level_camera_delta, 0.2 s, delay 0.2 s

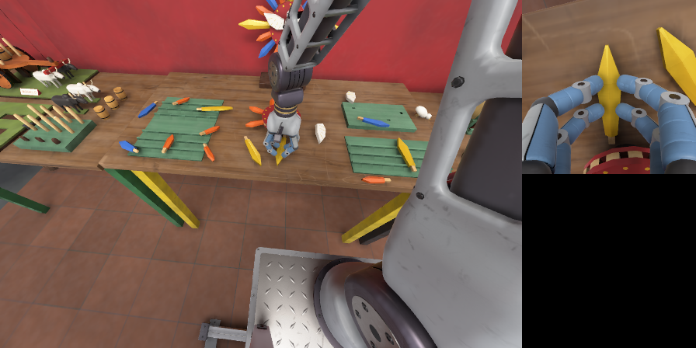R 67 436 399, 2 100 0, -97 2 26, 14, tips 19 -13 145, 18 17 145, -18 15 145, -18 -14 145. Base. Camera 1299, 0 83 56, 100 0 0

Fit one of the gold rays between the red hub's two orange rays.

R461445483500521500486t500521490i500467483m500469483r500531482 B500500500
